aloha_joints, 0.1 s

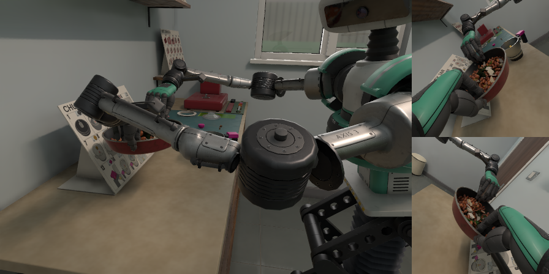R joints 84 36 -62 63 121 -71 -63, 618 -101 1001, 5 35 -93, 13 93 36, 0, tips 16 42 124, 21 54 126, 5 53 126, -12 56 122, -27 57 109. L joints 84 36 -63 63 120 -71 -62, 620 108 997, 5 -34 -94, -14 93 -34, 0, tips 15 -41 124, 21 -53 126, 4 -54 126, -12 -57 120, -27 -58 109. Torso joints 224. Base. Camera 334 732 1244, 16 -94 -32, -98 -17 3
[1.468, 0.627, -1.092, 1.103, 2.093, -1.244, -1.090, 0.00, 0.015, -0.041, 0.124, 0.021, -0.053, 0.126, 0.004, -0.054, 0.126, -0.012, -0.057, 0.120, -0.027, -0.058, 0.109, 1.468, 0.620, -1.090, 1.106, 2.110, -1.243, -1.094, 0.00, 0.016, 0.042, 0.124, 0.021, 0.054, 0.126, 0.005, 0.053, 0.126, -0.012, 0.056, 0.122, -0.027, 0.057, 0.109, 0.224, 0.000, 0.000, 0.000]

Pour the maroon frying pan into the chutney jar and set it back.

[1.469, 0.631, -1.092, 1.113, 2.090, -1.240, -1.085, 0.00, 0.020, -0.075, 0.105, 0.019, -0.030, 0.114, 0.005, -0.043, 0.119, -0.012, -0.055, 0.120, -0.027, -0.058, 0.109, 1.468, 0.629, -1.089, 1.123, 2.108, -1.239, -1.084, 0.00, 0.020, 0.077, 0.104, 0.019, 0.031, 0.115, 0.005, 0.042, 0.120, -0.012, 0.052, 0.120, -0.027, 0.057, 0.109, 0.225, 0.000, 0.000, 0.000]
